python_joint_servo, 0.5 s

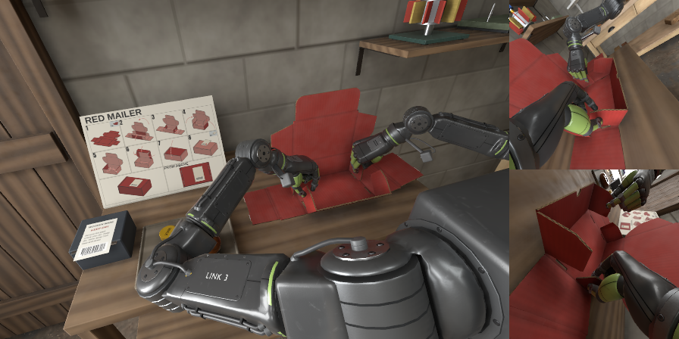R joints 58 45 -57 105 78 -61 -45, 506 -118 878, 39 0 -92, 4 100 1, 0, tips 14 40 123, 18 52 123, 7 46 60, -10 43 56, -22 41 51. L joints 52 50 -47 113 95 -63 -29, 424 100 919, 5 -24 -97, -20 95 -24, 6, tips 15 -32 124, 16 -62 126, 7 -44 70, -10 -41 63, -22 -39 57. Torso joints 358. Base. Camera -64 351 1379, 80 -17 -57, -26 -96 -8
right.servo_j([1.007, 0.792, -0.996, 1.832, 1.360, -1.057, -0.793])
right.gripper.move(0.000)
right.move_thumb(0.014, 0.040, 0.123)
right.move_index(0.018, 0.052, 0.123)
right.move_middle(0.007, 0.046, 0.060)
right.move_ring(-0.010, 0.043, 0.056)
right.move_little(-0.022, 0.041, 0.051)
left.servo_j([0.905, 0.867, -0.825, 1.964, 1.662, -1.108, -0.505])
left.gripper.move(0.006)
left.move_thumb(0.015, -0.032, 0.124)
left.move_index(0.016, -0.062, 0.126)
left.move_middle(0.007, -0.044, 0.070)
left.move_ring(-0.010, -0.041, 0.063)
left.move_little(-0.022, -0.039, 0.057)
torso.move(0.358)
base.move(0.000, 0.000, 0.000)

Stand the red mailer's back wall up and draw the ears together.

right.servo_j([0.988, 0.786, -1.009, 1.809, 1.360, -1.050, -0.812])
right.move_thumb(0.017, 0.057, 0.116)
right.move_index(0.020, 0.038, 0.117)
right.move_middle(0.007, 0.045, 0.063)
right.move_ring(-0.010, 0.043, 0.055)
right.move_little(-0.021, 0.041, 0.052)
left.servo_j([0.912, 0.848, -0.827, 1.919, 1.690, -1.131, -0.554])
left.gripper.move(0.000)
left.move_thumb(0.016, -0.035, 0.123)
left.move_index(0.016, -0.057, 0.125)
left.move_middle(0.006, -0.044, 0.073)
left.move_ring(-0.010, -0.040, 0.065)
left.move_little(-0.022, -0.039, 0.059)
